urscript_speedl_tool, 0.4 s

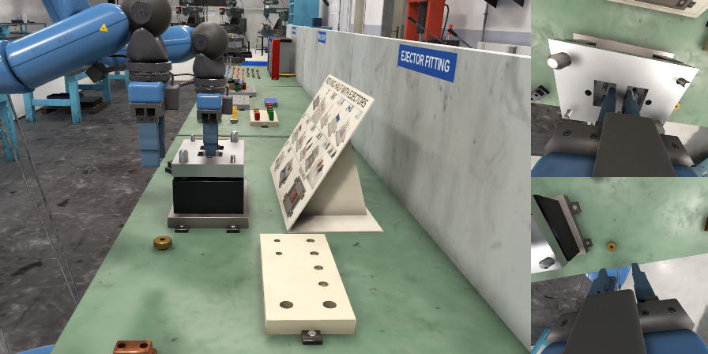R -180 217 776, 0 100 0, 4 0 -100, 44. L -111 267 1011, 0 100 0, 4 0 -100, 17. Base. Camera 398, 1 31 95, 100 -2 0

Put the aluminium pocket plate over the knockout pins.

speedl(in_tool([0.000, 0.000, 0.000, 0.00, 0.00, 0.00]), a=5) # right
rq_move(136) # right
speedl(in_tool([0.000, -0.001, 0.023, 0.00, 0.00, 0.00]), a=5) # left
rq_move(255) # left
set_base([0.000, 0.000, 0.000])
